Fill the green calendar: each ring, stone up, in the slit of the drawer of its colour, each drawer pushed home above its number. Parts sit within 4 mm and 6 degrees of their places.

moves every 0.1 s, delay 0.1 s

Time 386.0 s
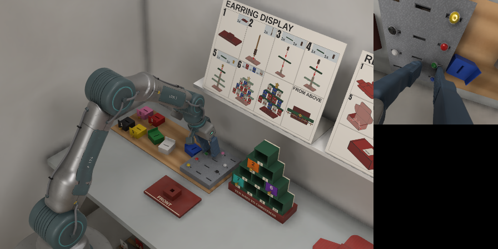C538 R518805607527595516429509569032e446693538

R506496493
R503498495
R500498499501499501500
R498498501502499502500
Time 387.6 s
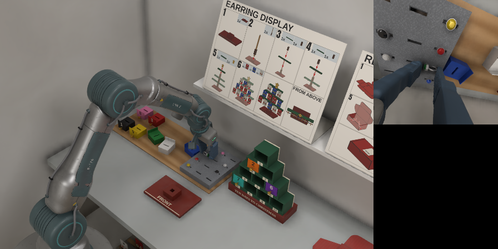C538 R516806607514595528425492565032e448692534

hold
R499499499500500500493
hold
hold
R499499499500500500495
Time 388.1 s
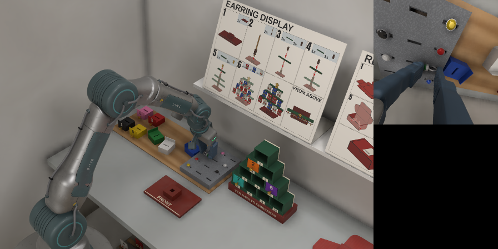C538 R515806607514595528425491565028e448692534

hold
hold
R497492497
R493479494500501500500
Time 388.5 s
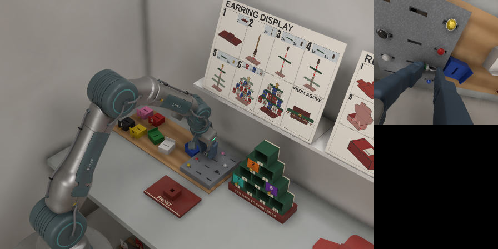C538 R515806607514595529425491565027e448692534

R485470495499508501500
R477472502497520502500
R473482509495530503500
R473492515495534503500
